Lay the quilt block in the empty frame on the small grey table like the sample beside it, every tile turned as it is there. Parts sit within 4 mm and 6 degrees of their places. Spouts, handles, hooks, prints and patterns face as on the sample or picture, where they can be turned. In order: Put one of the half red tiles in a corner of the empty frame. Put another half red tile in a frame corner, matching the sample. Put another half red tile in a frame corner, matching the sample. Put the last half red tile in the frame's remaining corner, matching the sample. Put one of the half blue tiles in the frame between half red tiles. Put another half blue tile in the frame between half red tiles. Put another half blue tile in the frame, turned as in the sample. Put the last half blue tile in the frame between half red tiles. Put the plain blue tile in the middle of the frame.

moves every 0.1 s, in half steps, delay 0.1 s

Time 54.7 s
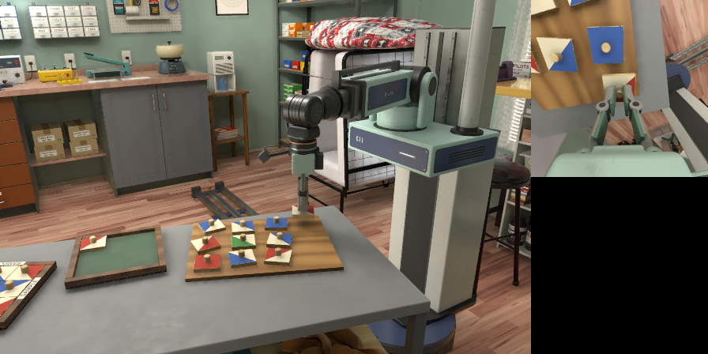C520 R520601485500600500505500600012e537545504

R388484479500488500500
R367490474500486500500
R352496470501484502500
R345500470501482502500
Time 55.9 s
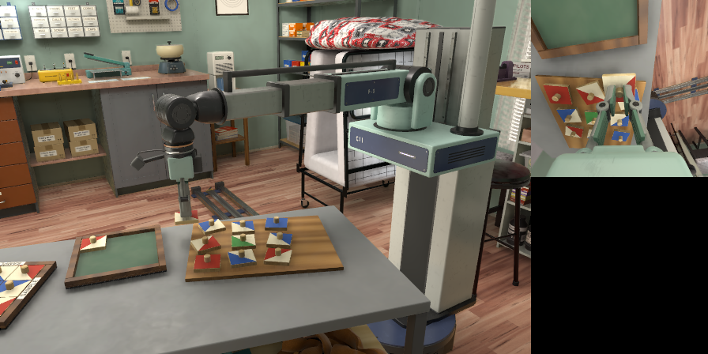C520 R448598471500600500477500597012e472542486

R380504476500488500500
R408508482500490500500
R443512489
R470514493
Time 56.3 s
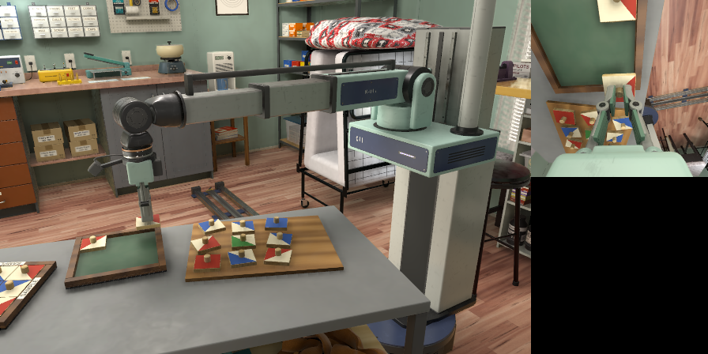C520 R428599468501600500470500595012e451542481

R487514497
R496510500
hold
hold
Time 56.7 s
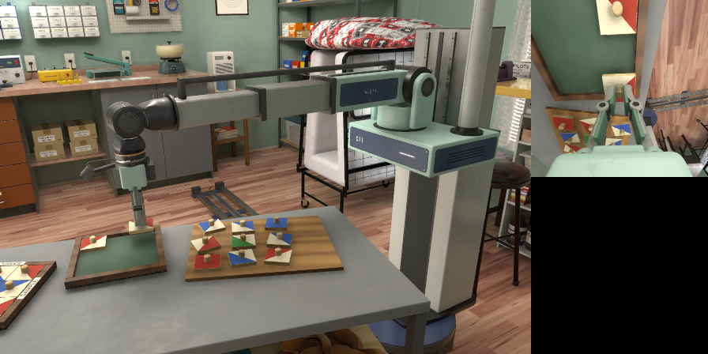C520 R426601467500600500469500595012e447544480

hold
R500510500
R500520500
R498528501
R498530501
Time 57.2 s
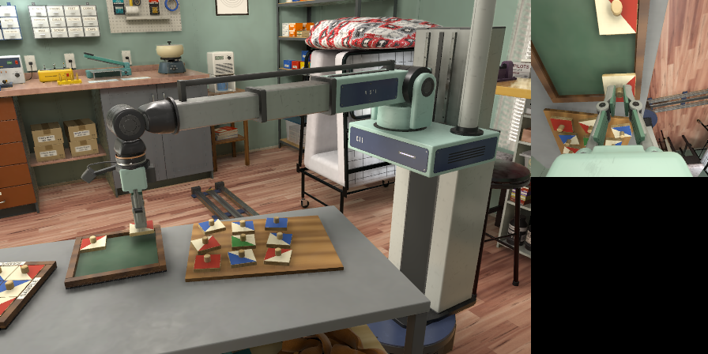C520 R426604467500600500470500595012e447547480

R500526500
R501520502
R501512502
R502508504
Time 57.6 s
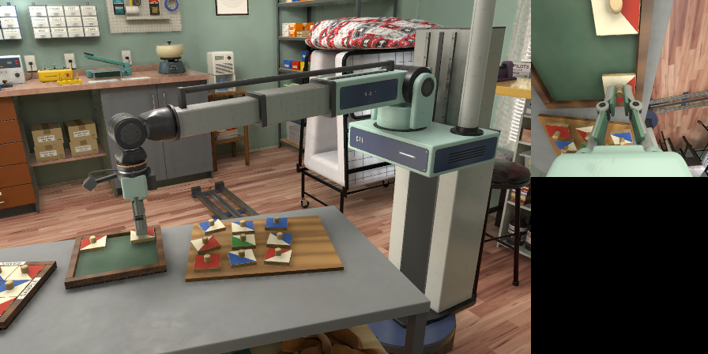C520 R426607467500600500470500595012e447549480

hold
hold
hold
R501500502500500500519
R501498502
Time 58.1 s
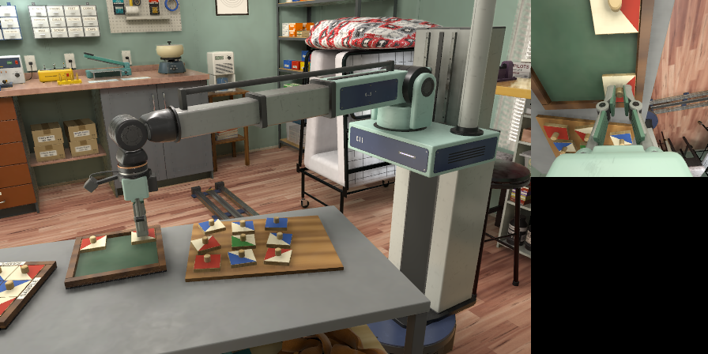C520 R426608468500600500469500595012e447550481

R501496502
R500492500
R500484500
R504474498
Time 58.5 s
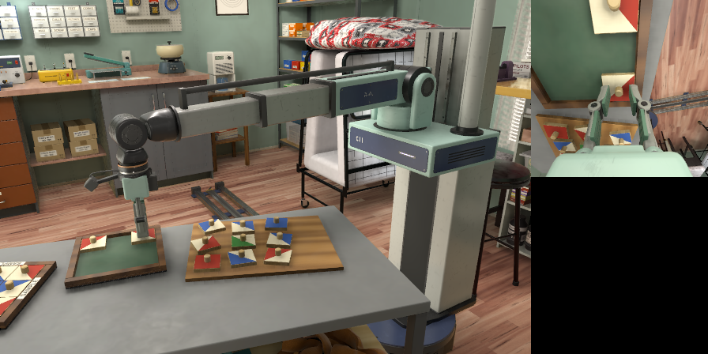C520 R426607468500600500469500595031e447549481

R512468496
R525466492500498500500
R547472487500494500500
R571480481500490500500
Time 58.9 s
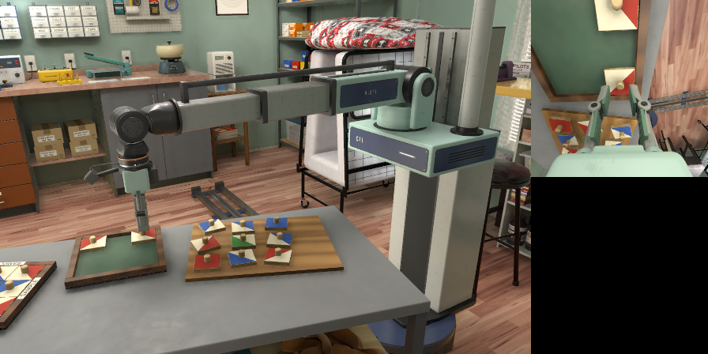C520 R428603467500600500469500595031e449546481

R599488474500486500500
R617494469500484500500
R625496467500484500500
R623498468500484500500
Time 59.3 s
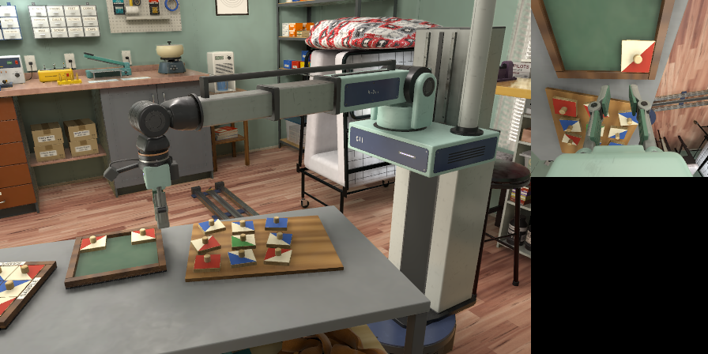C520 R442600464500600500463500593031e462543478

R605502473500486500500
R581506478500490500500
R552512487500494500500
R528514493
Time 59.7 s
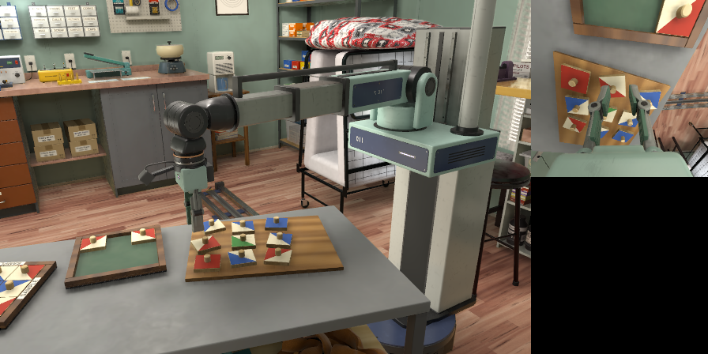C520 R461600459500600500455500589031e480543474

R512512496
R504508498
hold
R500502500
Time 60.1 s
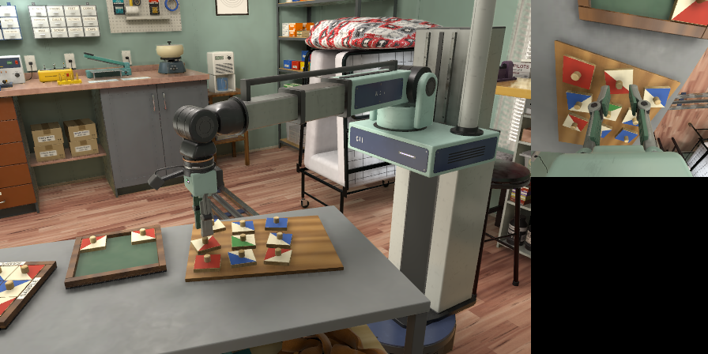C520 R464602458500600500454500589031e483545474

hold
hold
R500512500
R498524501500498500500
R498532501
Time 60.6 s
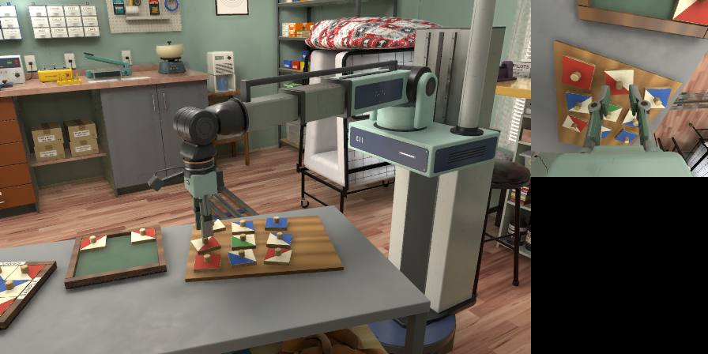C520 R464603458500600500454500589031e483546474

R498530501
R500522500
R500514500500500500469
R500508500
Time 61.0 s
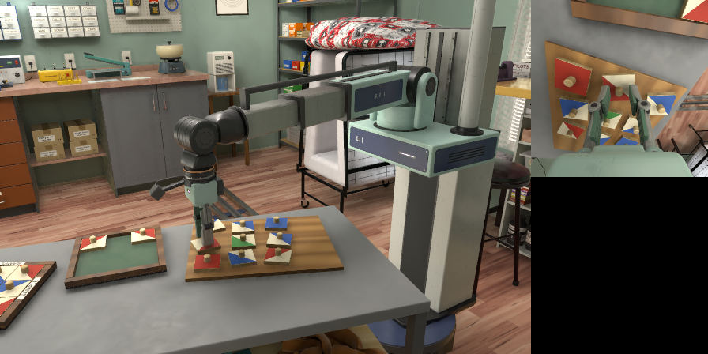C520 R464608458500600500453500588031e483550474

R500504500
hold
R500502500
hold
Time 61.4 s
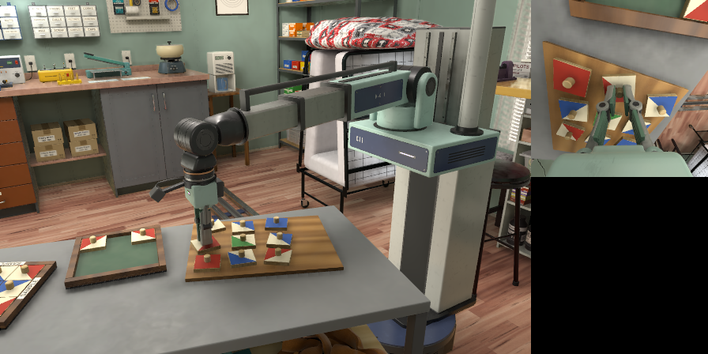C520 R464608458500600500453500588012e483551474

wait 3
R500496500
R500490500
R499476498
R496466497
R490460494500502500500
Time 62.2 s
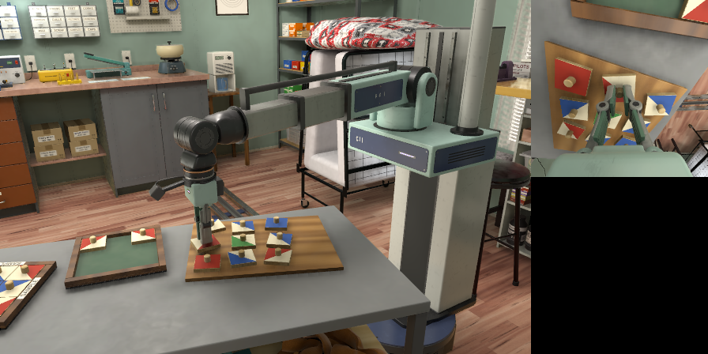C520 R464607458500600500453500588012e483549474

R481460489500504500500
R463466481500506500500
R444474470500510500500
R423484459500512500500
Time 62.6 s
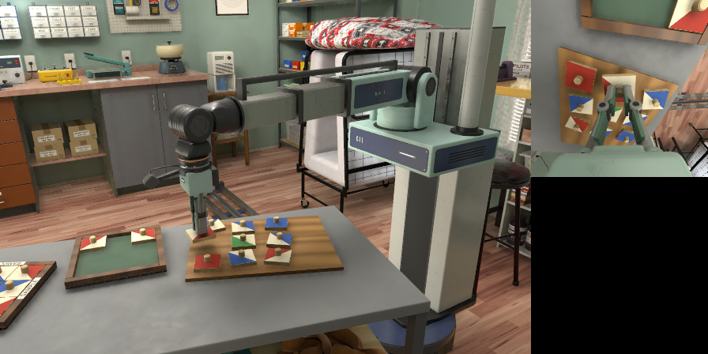C520 R461600456500600500455500589012e480544472

R408490453500514500500
R402496449500516500500
R402500449500516500500
R417504457498514501500
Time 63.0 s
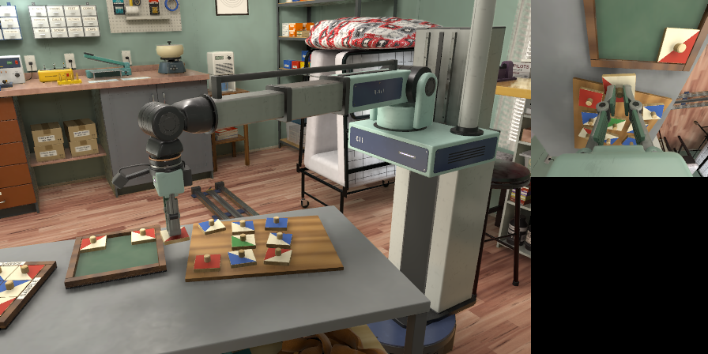C520 R447598449500600500462500592012e466542464

R435508466498510501500
R460512480
R478514489
R491514496
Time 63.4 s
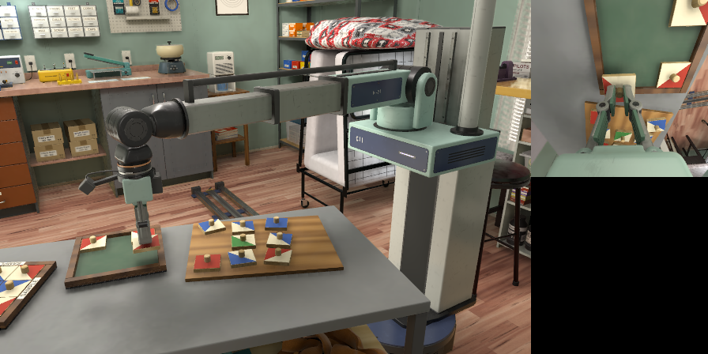C520 R435600442500600500468500595012e454543458

R496510497
hold
R500502500
hold
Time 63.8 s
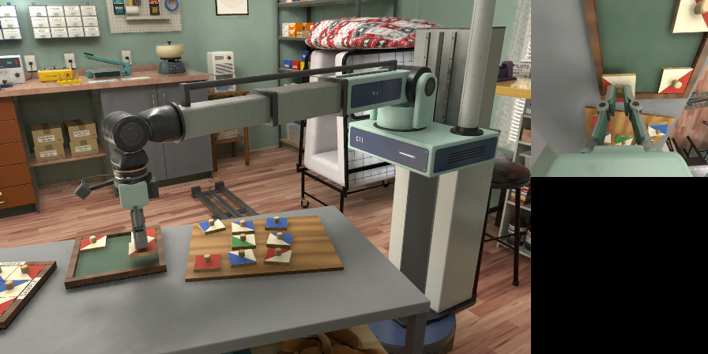C520 R434601442500600500468500595012e453544458

hold
R500510500
R500520500
R500528500500502500500
R500528500
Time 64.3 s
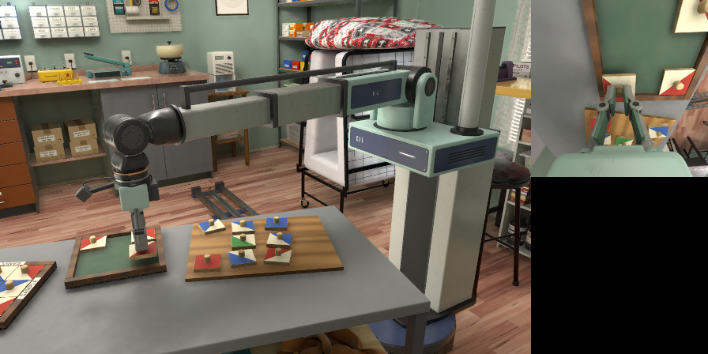C520 R434603442500600500468500595012e454546458

R500524500
R502518499
R504512498
R504508498
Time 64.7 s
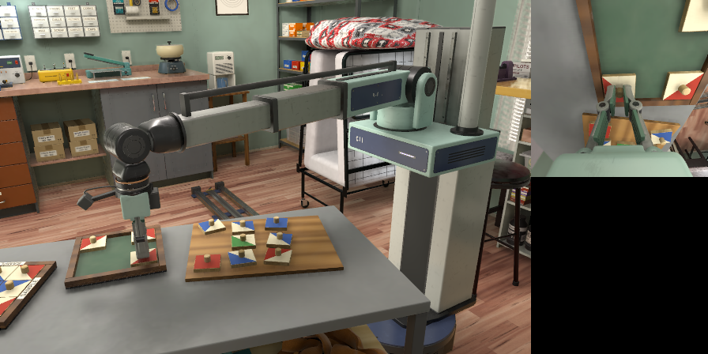C520 R434607442500600500469500595012e454550458

hold
hold
hold
R502500499500500500519
R500498500
